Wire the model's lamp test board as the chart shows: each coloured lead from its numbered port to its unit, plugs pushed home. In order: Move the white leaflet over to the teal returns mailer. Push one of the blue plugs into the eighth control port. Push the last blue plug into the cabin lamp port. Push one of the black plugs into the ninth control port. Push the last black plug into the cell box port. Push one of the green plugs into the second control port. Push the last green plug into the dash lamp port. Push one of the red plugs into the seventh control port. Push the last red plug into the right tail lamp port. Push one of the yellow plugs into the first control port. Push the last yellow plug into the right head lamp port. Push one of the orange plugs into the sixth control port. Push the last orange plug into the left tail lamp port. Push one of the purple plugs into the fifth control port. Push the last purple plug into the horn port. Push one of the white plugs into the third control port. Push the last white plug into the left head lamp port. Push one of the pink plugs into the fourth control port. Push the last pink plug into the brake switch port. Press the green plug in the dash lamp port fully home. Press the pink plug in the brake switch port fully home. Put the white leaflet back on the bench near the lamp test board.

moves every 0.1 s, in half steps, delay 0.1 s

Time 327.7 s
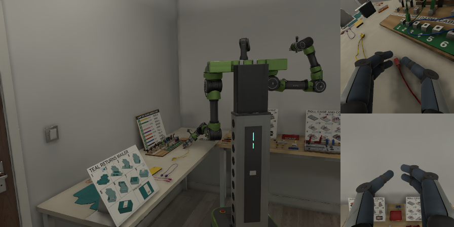C510 R767480839543513589590492457015t500484645i512516647m488515647e783553782 L525678833430547446465543583018t500518646i512482646m488483647e580638763

L496516494
L497514497
Lt500501500
hold
hold
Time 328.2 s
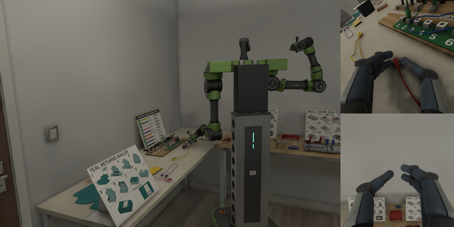C510 R767480839543513589590492457015t500484645i512516647m488515647e783553782 L524680832429547447465542584016t500516645i512482646m488483647e580638763

Lt500502501m500509500
Lt500492500m500519492
Lt500482496
Lm500514492
L499504497m500519490
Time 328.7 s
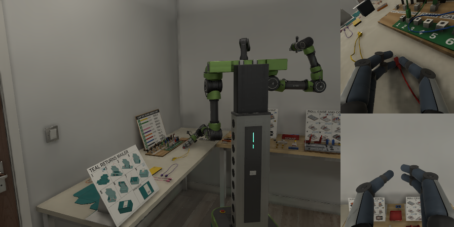C510 R767480839543513589590492457015t500484645i512516647m488515647e783553782 L524681832429547447465542584007t500510645i512482646m488490645e580638762

hold
Lm500521489
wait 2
L499486497
L499468497
L499440497
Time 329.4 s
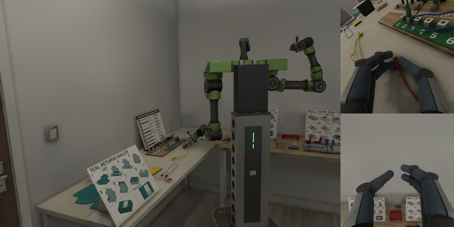C510 R767480839543513589590492457015t500484645i512516647m488515647e783553782 L524681832430547446465543583006t500509645i512482646m488490645e580638762

L496420500502498501500
L486422507511490500500
L475436518522480500500
L467452527530470500500
L465460537534466501500
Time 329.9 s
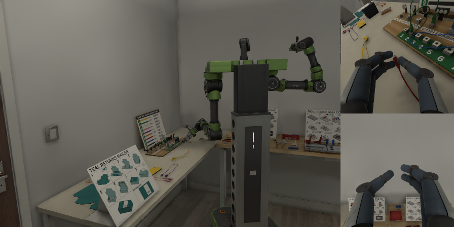C510 R767480839544513589590492457015t500484645i512516647m488515647e783553782 L522667834433550446460537584006t500509645i512482646m488490645e580638763

L466464546536466502500
L470466552535468504500
L471468559537468505500
L474470563537468505500
L478472569539468505500
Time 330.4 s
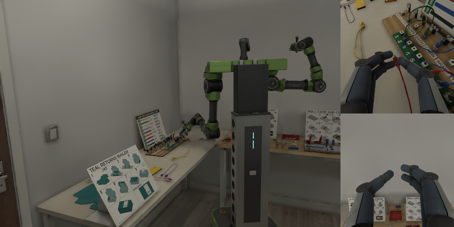C510 R767480839543513589590492457015t500484645i512516647m488515647e783553782 L517661843444563445441516579006t500509645i512482646m488490645e578638776

L481474572540470503500
L484476576539470505500
L486476576539470505500
L489478578537468505500
L491480579537468505500
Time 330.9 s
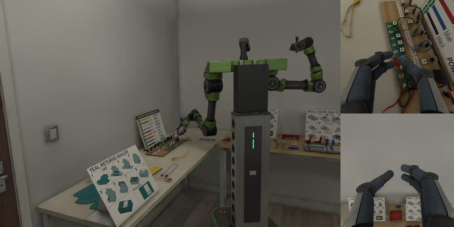C510 R767480839543513589590492457015t500484645i512516647m488515647e783553782 L513656858453574453425495566006t500509645i512482646m488490645e574636790

L494482578537468505500
L497484576539468505500
L497484575538468507500
L498486573536466506500
L499488571536466506500
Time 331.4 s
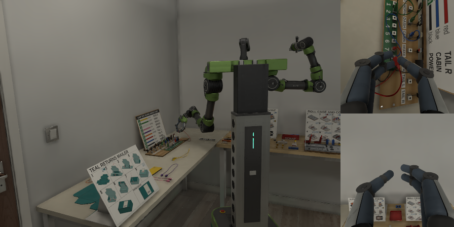C510 R767480839543513589590492457015t500484645i512516647m488515647e783553782 L513653874459583463413477544006t500509645i512482646m488490645e571631804

L500490569536466506500
L498492566536466506500
L499494565536466506500
L498496562536468506500
L497498559536468506500
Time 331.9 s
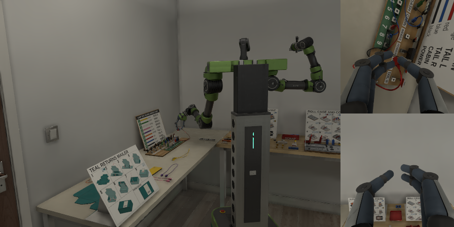C510 R767480839543513589590492457015t500484645i512516647m488515647e783553782 L513652888463589475407466516006t500509645i512482646m488490645e569626815

L496500557536468506500
L495500554538466507500
L494504552538466507500
L495504550537466509500
L494506547536468508500
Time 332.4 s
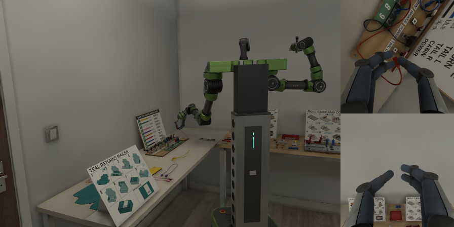C510 R767480839543513589590492457015t500484645i512516647m488515647e783553782 L512653900462592489409461486006t500509645i512482646m488490645e567620824

L492506544536468508500
L491508542536468506500
L492510540538468507500
L491512537538468507500
L491512533536470506500
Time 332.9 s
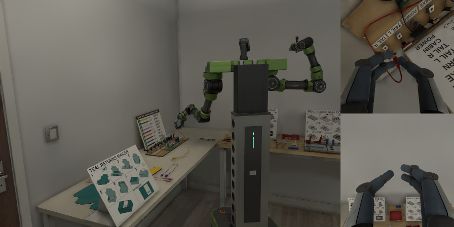C510 R767480839543513589590492457015t500484645i512516647m488515647e783553782 L511654909458591503418463457006t500509645i512482646m488490645e566615830

L493508523526478504500
hold
hold
hold
hold
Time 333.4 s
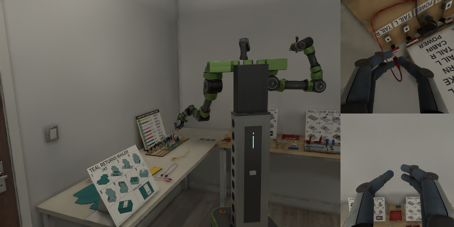C510 R767480839543513589590492457015t500484645i512516647m488515647e783553782 L510656913455588510424468443006t500509645i512482646m488490645e566613833

hold
hold
hold
L501498498
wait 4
L502526496
L506550496
L509572495
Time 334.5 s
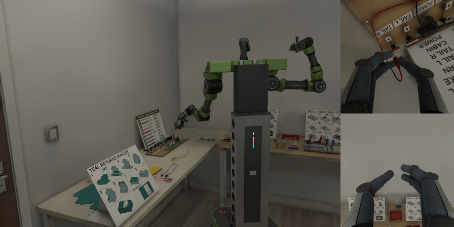C510 R767480839543513589590492457015t500484645i512516647m488515647e783553782 L510656913455588510424468443006t500509645i512482646m488490645e566613833

L510576496
L506556496
L503532497
hold
hold
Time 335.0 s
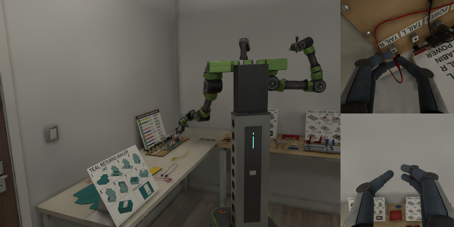C510 R767480839543513589590492457015t500484645i512516647m488515647e783553782 L512668913454588510424468443006t500509645i512482646m488490645e567613833

hold
L496504494
L494508493499502502500
L494514493
L496518494
L497518497
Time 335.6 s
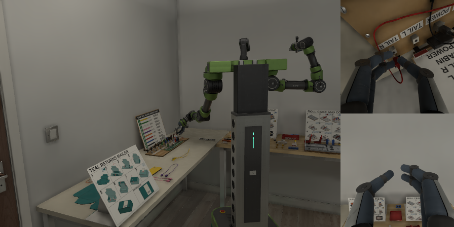C510 R767480839543513589590492457015t500484645i512516647m488515647e783553782 L512670912454588510424467444006t500509645i512482646m488490645e567613832

L497518497
L499516497
L497516497
L495518496
L496518494500500500500
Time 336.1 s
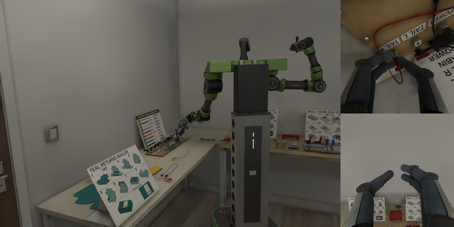C510 R768480839544513589590492457015t500484645i512516647m488515647e783553782 L512672912454588511424467444006t500509645i512482646m488490645e567613833

hold
L500516496
hold
L498514499
hold
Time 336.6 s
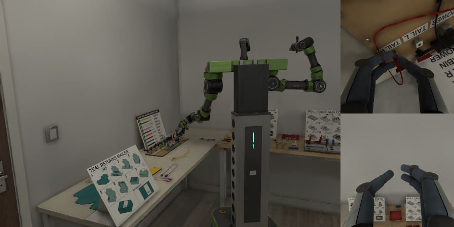C510 R768480839544513589590492457015t500484645i512516647m488515647e783553782 L512674912453588511424467444006t500509645i512482646m488491644e567613833

L494514500
L493514497
L492514494
L493512495
L496510494
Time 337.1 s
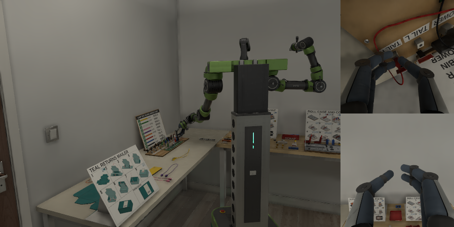C510 R767480839543513589590492457015t500484645i512516647m488515647e783553782 L511675912453588511424467444006t500510646i512482646m488491643e567612834

hold
hold
hold
L497504497
L499496497
hold
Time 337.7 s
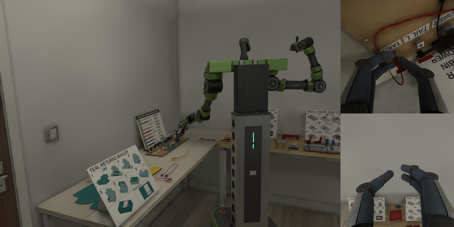C510 R767480839543513589590492457015t500484645i512516647m488515647e783553782 L512675912453588511424467444006t500510646i512482646m488491644e567612834

hold
hold
hold
Rt500498500i500501500m500502500 Lt500491496m500515493
Lt500497499m500505498
Lt500501500i500499500m500499500
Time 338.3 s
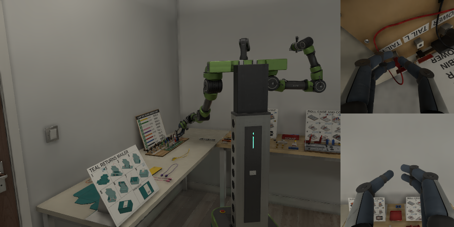C510 R767480839543513589590492457016t500483645i512516647m488516647e783553782 L512674912454588511424467444006t500510646i512482646m488491644e567612833

Ri500501500 Lt500502500i500497500m500498500
Lt500503500i500496500m500497500
Lt500504500i500495500m500496500
Lt500509499i500498500m500493501
Lt500507499i500501500m500494502
Lt500504500i500504500m500497502
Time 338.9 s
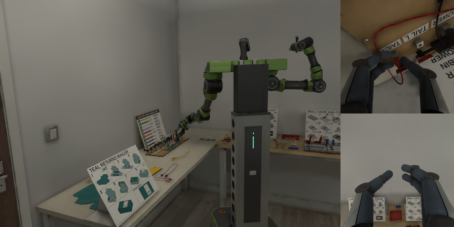C510 R767480839543513589590492457018t500482645i512517647m488517647e783553782 L511674912453588510424467444017t500516646i512478646m488485644e567612834

Lt500501500i500503500
Lm500500501
hold
L499498497
L501492498
L503482497
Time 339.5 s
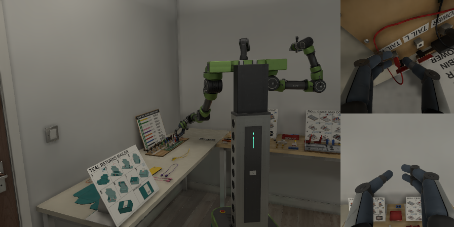C510 R767480839543513589590492457018t500482645i512517647m488517647e783553782 L512674912453588510424467444021t500520645i512481646m488482647e567612834

L509464495
L515446495
L522422494
R493502501500498500500 L526408489
R472518525498488499500 L516416483496500498500
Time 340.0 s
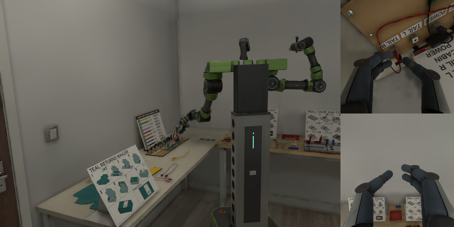C510 R767480839544513589590492457018t500482645i512517647m488517647e783553782 L514665912453588511424467444021t500520645i512481646m488482647e568614831

R447538556496476500500 L503438477494500500500
R424552579493468501500 L487462473490500498500
R411560589493462501500 L482474471489500500500
R403562588493462501500 L480478470488500497500
R399562582493460501500 L483478467490502498500
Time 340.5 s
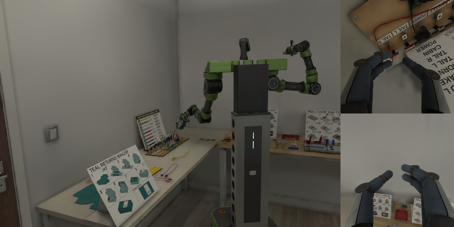C510 R756488851528516595596491473018t500482645i512517647m488517647e781559796 L514654908454589507424465446021t500520645i512481646m488482647e569617829

R397560576493460501500 L485478463491502496500
R394560573491460501500 L487480462491502496500
R392560572492460499500 L487484462489502495500
R389560571492460499500 L489486463489502495500
R386558567494460500500 L491488464492502494500
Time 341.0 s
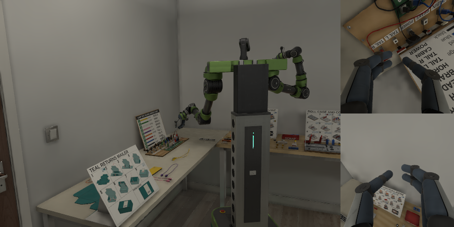C510 R735501867502521598600491500018t500482645i512517647m488517647e770570819 L512651901457590501422463449021t500520645i512481646m488482647e568619826

R384558565493460501500 L492488462492504494500
R383556562491460501500 L493490460492504492500
R382556561492460499500 L493490460492504492500
R380554561492460499500 L495492459494504493500
R380554561494460500500 L496494462495506491500
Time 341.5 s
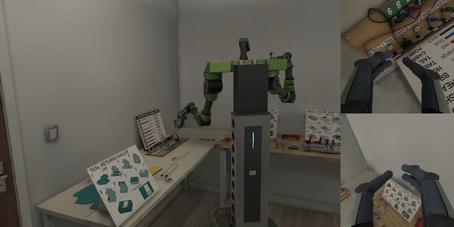C510 R712512880476526593596492527018t500482645i512517647m488517647e752580838 L511649894461592497419464453021t500520645i512481646m488482647e567622822

R380552561494462500500 L497496460497506492500
R380552561494464500500 L497496460498506490500
R380552561493464497500 L495496459498506490500
R380554561493466497500 L495496459499506491500
R382554561494468498500 L496498462499508491500
